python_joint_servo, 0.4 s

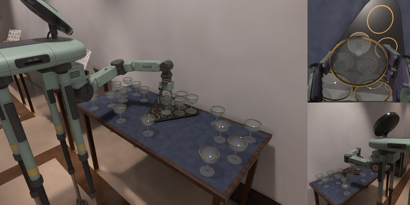R joints -20 97 84 96 83 96 95, 692 -248 120, 0 0 -100, -16 99 0, 87. Torso joints 583. Base. Camera -243 -1039 714, 64 63 -44, 69 -73 -3
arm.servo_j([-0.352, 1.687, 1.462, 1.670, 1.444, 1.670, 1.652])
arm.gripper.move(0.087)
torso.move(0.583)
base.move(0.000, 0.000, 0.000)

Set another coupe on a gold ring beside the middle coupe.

arm.servo_j([-0.353, 1.661, 1.492, 1.675, 1.474, 1.642, 1.653])
arm.gripper.move(0.106)
